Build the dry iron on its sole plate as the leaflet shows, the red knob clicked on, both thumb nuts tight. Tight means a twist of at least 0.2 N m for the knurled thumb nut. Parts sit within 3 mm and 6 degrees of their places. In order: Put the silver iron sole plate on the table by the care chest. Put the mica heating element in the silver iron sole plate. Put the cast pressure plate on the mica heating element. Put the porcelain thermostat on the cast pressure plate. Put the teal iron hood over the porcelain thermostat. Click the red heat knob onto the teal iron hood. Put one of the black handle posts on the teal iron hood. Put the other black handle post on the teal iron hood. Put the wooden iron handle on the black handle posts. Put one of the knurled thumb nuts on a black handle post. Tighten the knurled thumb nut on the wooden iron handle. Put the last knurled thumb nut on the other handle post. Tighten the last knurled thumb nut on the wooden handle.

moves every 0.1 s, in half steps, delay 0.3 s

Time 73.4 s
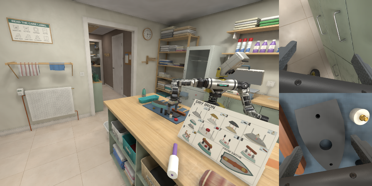C517 R587629515500600501419501441096e607569584 L764673472465591477407464498110e814634550

R502506500500498500500
R502514500
R502520500
R500520500
R500518502
R500514500
R500508500
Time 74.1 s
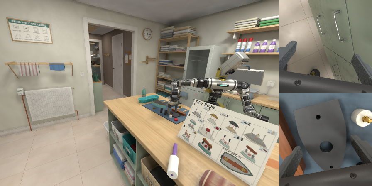C517 R587631515500600501420501441096e607570583 L765673472465591477407464498110e814634550

hold
R500502500500500502471
hold
R500500500500500500500
hold
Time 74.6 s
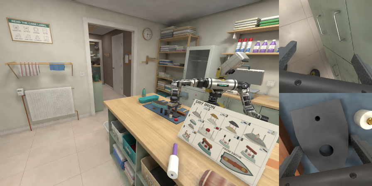C517 R587634515500600500420500441097e607570583 L765673472465591477407464498110e814634550

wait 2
R500484502
R502462500
R504422498498504500500
R510392496498510500500
R524398493500530500500e498478498
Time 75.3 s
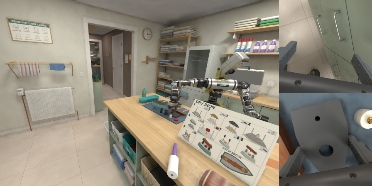C517 R587633515500600501420500441085e607570584 L764673472465591477407464498110e814634550

R540422487500550500500
R550444485500560500500
R552456485500564500500
R552462485498564500500
R552464485498564500500
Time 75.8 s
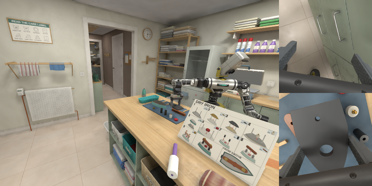C517 R593612513500600501407500464085e606566583 L764673472465591477407464498110e814633550

R554462486500564500500
R558464484500564500500
R565466482500564500500e503490478 Le500502500
R571468482498564500500e505488474
R583470478498564500500e507490464
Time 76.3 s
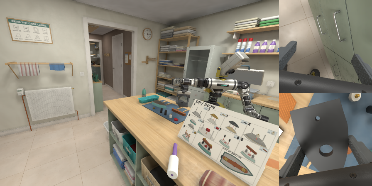C517 R607603509500600501403499522085e607565580 L764673472465591477407464498110e813633550

R597476475500562500500e511492450
R607482471500556500500e516492440
R611488469500550500500e518494440
R613492469498544498500e524492435
R613494469498540500500
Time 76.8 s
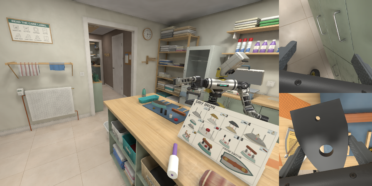C517 R629597503499600500431499572085e609563571 L764673472465591477407464498110e814634550

R605496473500538500500
R593496477500534500500
R560508484500522498500
R530522491498510500500
R508522498500504500500
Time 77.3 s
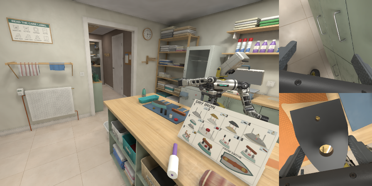C517 R658597496499600500463499593085e616562553 L765673472465591477407464498110e814634550

R502512500
R500500500
hold
hold
hold
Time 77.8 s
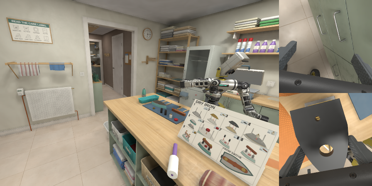C517 R664602494500600500471500596085e619564547 L764673472465591477407464498110e813634550

hold
R500494502
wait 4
R498500500
R498504500
R498506500
R500504500
R500504500
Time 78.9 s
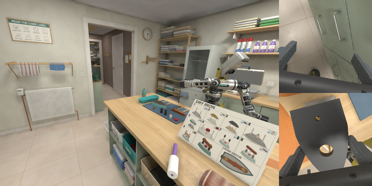C517 R664602494500600500470500596085e619564548 L764673472465591477407464498110e814634550

R502502500
hold
hold
R500494502
hold
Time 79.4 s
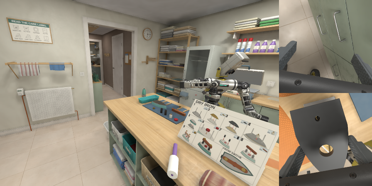C517 R664605494500600501471499596085e618565548 L764673472465591477407464498110e814634550

R500504500
R500520500
R500540500
R500556502
R500566502e496522508
R500568500e498524506
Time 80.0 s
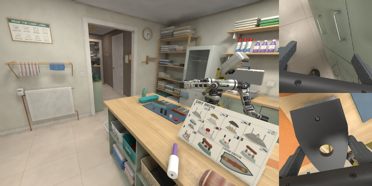C517 R663608494500600500470500596085e618566548 L764673472465591477407464498110e814634550

R500564500e498522506
R500556500e500522504
R500542500e502516500
R502526500e500510502
R502516500500500500515e500502500
